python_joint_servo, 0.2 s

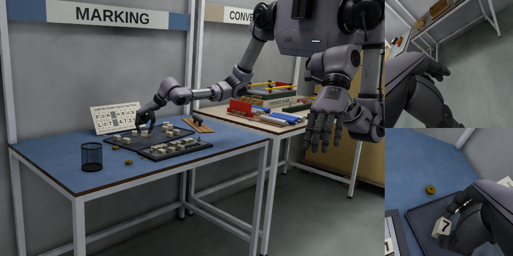R joints -5 27 94 0 -61 48, 448 -495 80, 0 -1 -100, 78 -63 1, 13, tips 14 27 124, 22 66 125, 5 44 65, -12 41 57, -27 39 53. L joints -4 7 139 -9 -101 23, 380 330 260, 0 0 -100, -91 -42 -1, 96, tips 15 12 123, 26 -105 124, 5 -106 125, -16 -106 122, -40 -102 103. Torso joints 509. Base. Camera 1109 854 501, -54 -80 -26, -83 55 5
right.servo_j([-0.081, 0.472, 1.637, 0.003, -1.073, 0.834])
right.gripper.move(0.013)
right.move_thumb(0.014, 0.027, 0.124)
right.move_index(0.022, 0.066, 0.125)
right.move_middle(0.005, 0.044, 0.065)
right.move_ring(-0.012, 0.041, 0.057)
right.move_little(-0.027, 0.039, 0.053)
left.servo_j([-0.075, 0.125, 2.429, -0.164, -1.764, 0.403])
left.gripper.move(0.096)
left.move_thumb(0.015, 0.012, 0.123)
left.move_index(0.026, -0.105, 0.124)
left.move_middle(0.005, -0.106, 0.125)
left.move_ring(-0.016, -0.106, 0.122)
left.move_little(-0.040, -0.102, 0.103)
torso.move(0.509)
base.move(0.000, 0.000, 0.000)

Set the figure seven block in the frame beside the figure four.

right.servo_j([-0.164, 0.355, 1.772, -0.214, -1.269, 1.100])
right.gripper.move(0.000)
right.move_thumb(0.017, 0.039, 0.121)
right.move_index(0.021, 0.054, 0.121)
right.move_middle(0.005, 0.045, 0.063)
right.move_ring(-0.012, 0.042, 0.056)
right.move_little(-0.027, 0.039, 0.052)
